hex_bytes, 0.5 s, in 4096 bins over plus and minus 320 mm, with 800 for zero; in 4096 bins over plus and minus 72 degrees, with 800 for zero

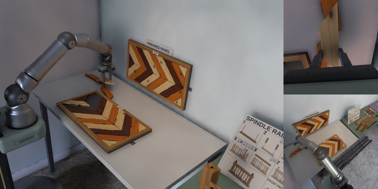R -194 831 1672, 1 100 0, 77 -1 63, 43. Base. Camera 888, 3 49 87, 100 -6 0

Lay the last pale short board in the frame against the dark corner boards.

60C51F8047FD807A2DB2A800800800
